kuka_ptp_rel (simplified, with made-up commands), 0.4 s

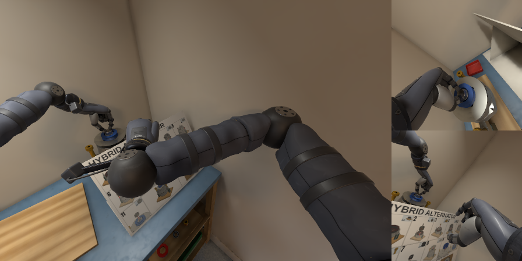R joints 93 3 -88 115 22 -105 94, 493 110 316, 57 7 -82, 81 9 58, 32, tips 15 14 124, 15 79 126, 6 44 74, -10 40 66, -21 39 59. L joints 90 42 -84 52 107 -62 -35, 706 313 225, 2 -1 -100, -75 66 -2, 3, tips 18 -34 123, 16 -59 125, 6 -45 63, -10 -43 56, -22 -42 51. Torso joints 751. Base. Camera 133 -9 617, 80 -8 -60, -10 -99 0

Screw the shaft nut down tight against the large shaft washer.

R: PTP_REL {A1 -0.05, A2 -0.02, A3 -0.14, A4 0.09, A5 -0.10, A6 -0.06, A7 0.14}
R: GRIP(32.0)
L: PTP_REL {A1 0.96, A2 0.26, A3 -0.85, A4 0.37, A5 0.53, A6 -0.01, A7 -0.06}
L: GRIP(0.0)
L: SET_thumb({thumb_x -0.6, thumb_y 2.4, thumb_z 0.9})
L: SET_index({index_x -0.8, index_y -3.4, index_z 1.6})
L: SET_middle({middle_x 0.0, middle_y 0.0, middle_z 1.1})
L: SET_little({little_x 0.3, little_y 0.5, little_z 1.0})
SET_torso({t1 1.2})
